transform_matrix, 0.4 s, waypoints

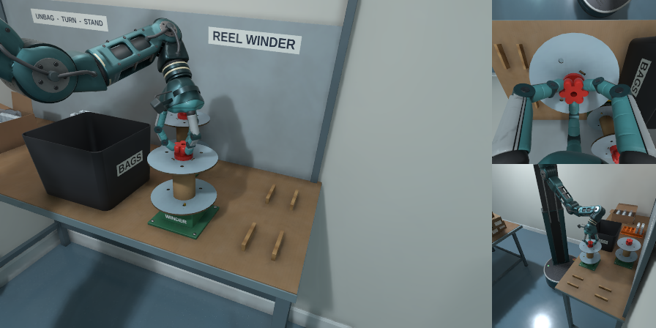R 555 178 218, 0 0 -100, -25 97 0, 33, tips 0 -25 151, 21 12 151, -22 13 151. Base. Camera 389 -454 514, 42 78 -46, 89 -44 8
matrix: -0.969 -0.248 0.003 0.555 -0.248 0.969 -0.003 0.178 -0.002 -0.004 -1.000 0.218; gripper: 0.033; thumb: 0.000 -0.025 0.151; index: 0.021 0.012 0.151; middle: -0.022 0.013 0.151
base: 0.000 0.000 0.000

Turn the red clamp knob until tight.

matrix: -0.970 -0.243 0.002 0.554 -0.243 0.970 -0.004 0.178 -0.001 -0.004 -1.000 0.224; gripper: 0.038; thumb: 0.000 -0.028 0.151; index: 0.023 0.014 0.150; middle: -0.025 0.014 0.151
